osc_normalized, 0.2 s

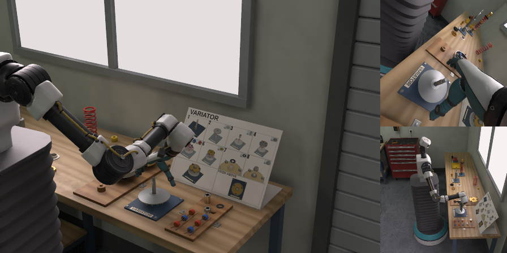R 370 -380 107, 0 0 -100, 6 100 0, 96, tips 15 -28 114, 21 121 114, 4 122 115, -13 123 111, -29 119 90. Base. Camera -1043 -1230 1028, 82 41 -40, 45 -89 0

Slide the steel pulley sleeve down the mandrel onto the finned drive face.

[0.041, -0.072, 0.098, 0.000, 0.000, 0.000, -1.00, 0.000, 0.000, 0.000, 0.000, 0.000, 0.000, 0.000, 0.000, 0.000, 0.000, 0.000, 0.000, 0.000, 0.000, 0.000, 0.000, 0.000, 0.000]
